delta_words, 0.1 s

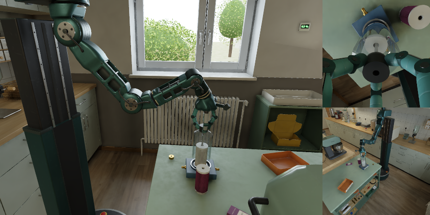R 193 398 798, 0 100 0, -92 0 -40, 31, tips 0 -24 151, 20 12 151, -21 12 151. Base. Camera 640, 0 35 94, 100 0 0

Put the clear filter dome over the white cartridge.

R down 11 tipaway 0 close 15t500518491i477486485m524485485 B500500500
